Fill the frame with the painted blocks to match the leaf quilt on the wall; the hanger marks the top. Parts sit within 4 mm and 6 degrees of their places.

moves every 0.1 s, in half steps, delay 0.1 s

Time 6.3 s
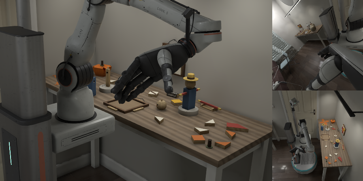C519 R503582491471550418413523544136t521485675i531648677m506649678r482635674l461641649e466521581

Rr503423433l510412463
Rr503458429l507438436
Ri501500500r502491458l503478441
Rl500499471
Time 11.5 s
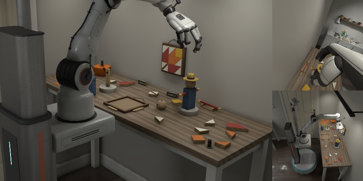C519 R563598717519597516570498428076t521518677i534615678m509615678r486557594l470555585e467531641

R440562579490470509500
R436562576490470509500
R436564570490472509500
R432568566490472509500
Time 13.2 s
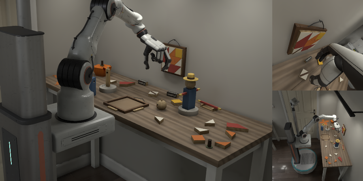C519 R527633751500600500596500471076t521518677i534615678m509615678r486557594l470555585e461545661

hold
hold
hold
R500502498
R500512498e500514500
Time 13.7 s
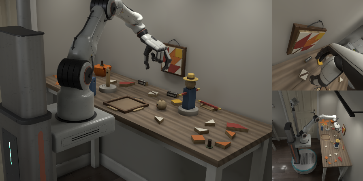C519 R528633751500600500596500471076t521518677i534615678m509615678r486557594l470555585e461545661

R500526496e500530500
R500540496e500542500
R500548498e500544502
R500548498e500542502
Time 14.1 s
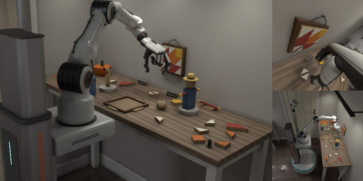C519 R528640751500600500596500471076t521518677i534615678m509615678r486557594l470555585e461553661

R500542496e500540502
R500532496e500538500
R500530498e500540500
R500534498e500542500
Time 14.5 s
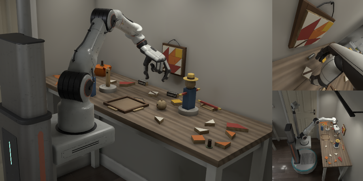C519 R527650751500600500596500471076t521518677i534615678m509615678r486557594l470555585e461561661

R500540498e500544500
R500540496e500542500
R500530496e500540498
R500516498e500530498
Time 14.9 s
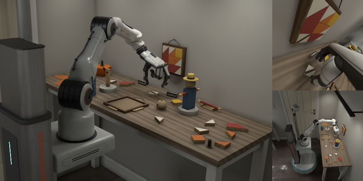C519 R527659751500600500596500471076t521518677i534615678m509615678r486557594l470555585e461570661

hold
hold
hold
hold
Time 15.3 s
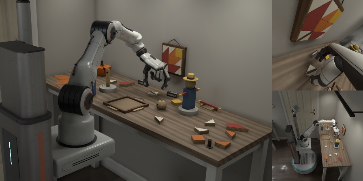C519 R527660751500600500596500471076t521518677i534615678m509615678r486557594l470555585e461572661

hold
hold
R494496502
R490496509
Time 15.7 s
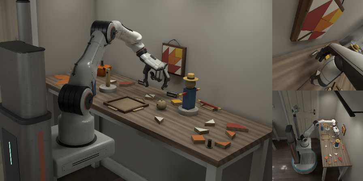C519 R527660751500600500596500471076t521518677i534615678m509615678r486557594l470555585e461572661

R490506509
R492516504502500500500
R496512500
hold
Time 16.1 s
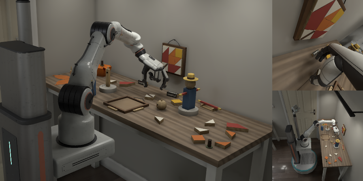C519 R525662753500600500596500471076t521518677i534615678m509615678r486557594l470555585e460573662

hold
R500498498
R498498496
R493490484500502500500
R488484471
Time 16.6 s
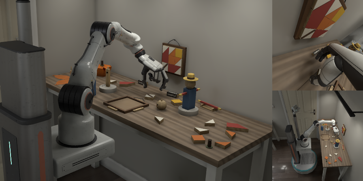C519 R525662752500600500596500470076t521518677i534615678m509615678r486557594l470555585e460572662

R481486455500504500500
R477498443
R479506451500504500500
R486512465
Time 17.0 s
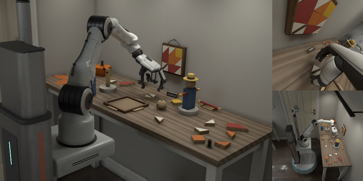C519 R521661742500600501595500468076t521518677i534615678m509615678r486557594l470555585e457564654

R495508482498502500500
R500502494
R500498498
hold
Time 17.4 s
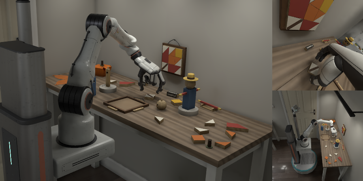C519 R520663740500600500594500467076t521518677i534615678m509615678r486557594l470555585e457563654

hold
R500500498500498500500
R500502496500496500500
R500506496
R500508496
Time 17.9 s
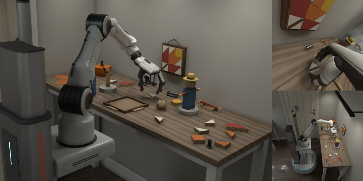C519 R520663740500600500595500469076t521518677i534615678m509615678r486557594l470555585e457563653

R500510498
R500508498
R500510498
R500510496
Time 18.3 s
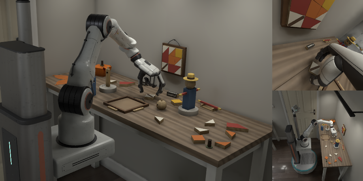C519 R520666740500600500595500469076t521518677i534615678m509615678r486557594l470555585e457564654

R500510496
R500506498
R500506498
R500504498
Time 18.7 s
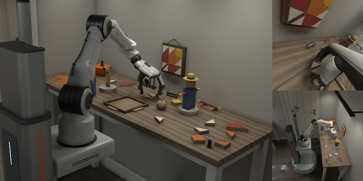C519 R520668740500600500595500469076t521518677i534615678m509615678r486557594l470555585e457564655

R500504498
R500504498
R500504498
R500504498
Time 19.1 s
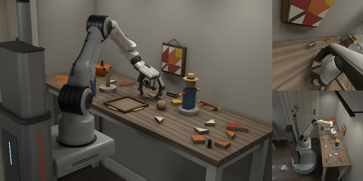C519 R520670740500600500595500469076t521518677i534615678m509615678r486557594l470555585e457565655

R500506496
R500506496
R500504498
R500504498
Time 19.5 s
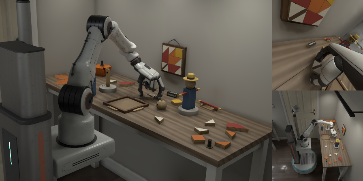C519 R520671740500600500595500469076t521518677i534615678m509615678r486557594l470555585e457565656

R500506498
R500506496
R500498498
hold
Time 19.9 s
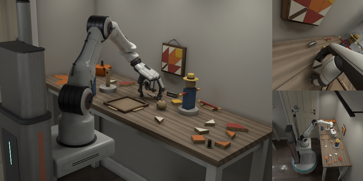C519 R520672740500600500595500469076t521518677i534615678m509615678r486557594l470555585e457565656

hold
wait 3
R500494496t500502500i500498500m500498500
R500492496t500507500i500493500m500493500
R504494494500498500500t500501500i500499500m500499500
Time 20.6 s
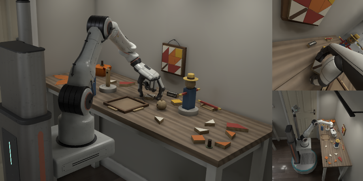C519 R520671740500600500595500469074t521518677i534614678m509614678r486557594l470555585e457565656

R506496492t500505500i500498500m500498500r500500499l500500499
Rt500501500i500498500m500498500r500501500l501500500
Rt500504500i500495500m500495500r500501500
R500498498t500504500i500495500m500495500r500500501
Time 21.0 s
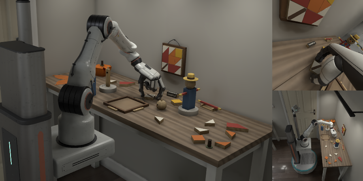C519 R521671739500600500595500470066t522523677i534610678m509610678r486557593l470555584e458565655

Rt500509500i500491500m500491500
Rt500511500i500488500m500488500
Rt500511500i500488500m500488500
Rt500509500i500495500m500495500
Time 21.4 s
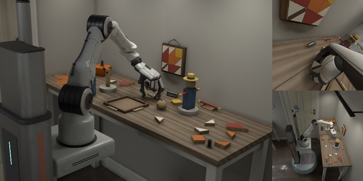C519 R521671739500600500595500470047t522531677i534599678m509599678r486557594l470555585e458565655

Rt500502499i500499499m500500499r500500499l500500499
Rt500507498i499498499m500498498r500500496l500501497
Rt501511497i499495498m499495497l501500496
Ri499495499r500500496l501501496
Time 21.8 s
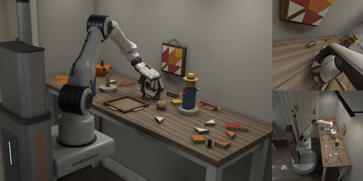C519 R521671739500600500595500470046t521532677i534599678m509599678r486557592l470556583e458565655

Rt501511498i499493499m500494499r500500496l501501496
Rr500500496
Rr500501496l500501497
Ri500494499r500501496l500501497
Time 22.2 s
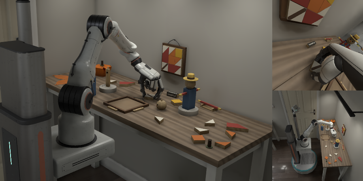C519 R521671739500600500595500470045t522532676i533598678m509598678r486557587l470557578e458565655

hold
R500486498r499501496l500501497
R500464498502500500500
R491450490510494493500r499501497l500501497
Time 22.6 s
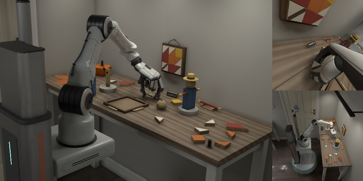C519 R521669739500600500595500470045t522532676i534598678m509598678r486558583l470558575e457564654

R477454479523486485500
R458462468533478478500r500502498
R448472461533474478500
R439482457531468476500
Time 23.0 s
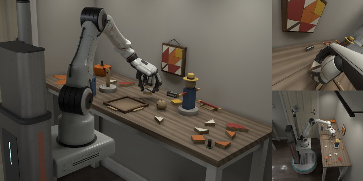C519 R515660736511598519598492481045t522532676i534598678m509598678r486559580l469559573e449550635

R435488456525464477500
R425492452519460477500
R419494446511456479500
R417498447499454484500
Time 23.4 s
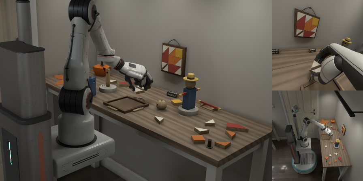C519 R501657727520590540597476507045t522532676i534598678m509598678r486560580l469559573e441543615

R419502450485454491500
R425506456474454495500
R438508463468460502500
R450508473466466506500
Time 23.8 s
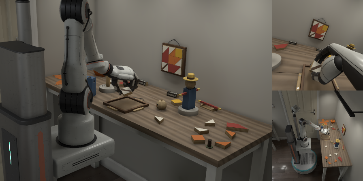C519 R483658717514593534586472542045t522532676i534598678m509598678r486560580l469559572e438541598

R459508480466472508500
R469510486470478508500
R475514491472482508500
R482518493474486507500
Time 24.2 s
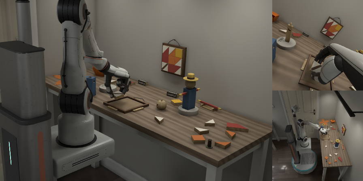C519 R474661711505599514577487563045t522532676i534598678m509598678r486560580l469559572e438541596

R490520497480490507500
R496518498486494507500
hold
hold
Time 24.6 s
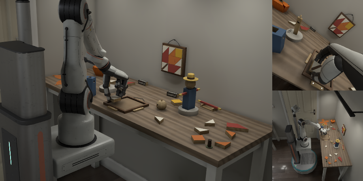C519 R471666710500600501573499569045t522532676i534598678m509598678r486560580l469559572e439541600

hold
R500500498
R496502498500502500500
R496504498
